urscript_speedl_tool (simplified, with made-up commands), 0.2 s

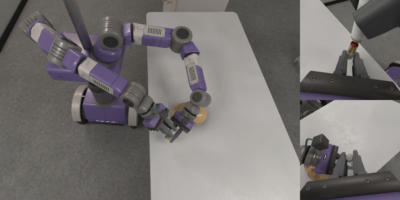R 94 671 232, 65 67 -36, -48 0 -88, 19. L 103 779 240, -53 64 -55, -72 0 69, 18. Camera 845, 1 87 49, 100 -1 0

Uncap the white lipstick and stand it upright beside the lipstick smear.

right: speedl(in_tool([-0.023, 0.028, 0.009, 0.00, 0.00, 0.00]), a=5)
right: rq_move(255)
left: speedl(in_tool([-0.001, -0.042, 0.000, 0.10, 0.00, -0.08]), a=5)
left: rq_move(254)
